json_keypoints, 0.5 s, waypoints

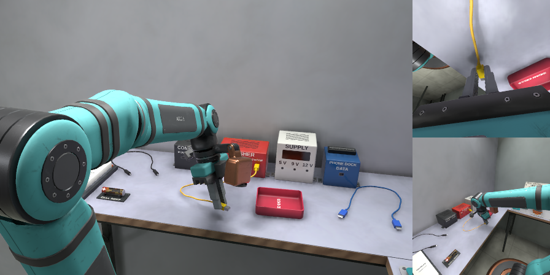R 417 -26 41, -5 -30 -95, 99 -16 0, 14. Camera -344 -370 543, 83 42 -36, 45 -89 0
{"arm": {"points": [422.7, 9.8, 155.1, 400.1, -23.5, 40.8, 433.5, -28.8, 40.7]}}

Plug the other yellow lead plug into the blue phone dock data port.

{"arm": {"points": [434.4, -12.6, 330.8, 424.9, -49.5, 216.5, 444.9, -49.1, 216.5]}}
